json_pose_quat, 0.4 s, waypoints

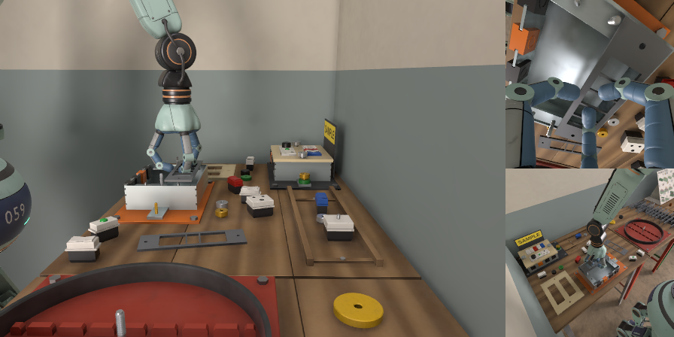R 372 106 61, 0 0 -100, 100 -10 0, 26, tips 0 -22 132, 18 10 132, -18 9 132. Base. Camera 464 -718 271, 8 97 -24, 100 -8 0
{"arm": {"position": [0.372, 0.106, 0.061], "rotation": [0.001, -0.741, -0.671, 0.001], "gripper": 0.026, "thumb": [0.000, -0.022, 0.132], "index": [0.018, 0.010, 0.132], "middle": [-0.018, 0.009, 0.132]}, "base": [0.000, 0.000, 0.000]}

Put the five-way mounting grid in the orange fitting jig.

{"arm": {"position": [0.370, 0.106, 0.051], "rotation": [0.003, -0.738, -0.675, 0.001], "gripper": 0.023, "index": [0.016, 0.009, 0.131], "middle": [-0.016, 0.009, 0.131]}, "base": [0.000, 0.000, 0.001]}
